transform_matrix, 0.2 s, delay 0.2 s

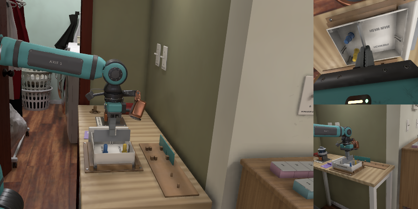R 409 -178 96, 0 0 -100, 39 92 0, 2. Camera -148 -1137 500, 60 76 -25, 80 -60 9
matrix: -0.922 0.386 0.003 0.409 0.386 0.922 0.001 -0.178 -0.003 0.002 -1.000 0.096; gripper: 0.002

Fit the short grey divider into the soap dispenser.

matrix: -0.919 0.394 0.000 0.409 0.394 0.919 -0.007 -0.178 -0.003 -0.006 -1.000 0.066; gripper: 0.000
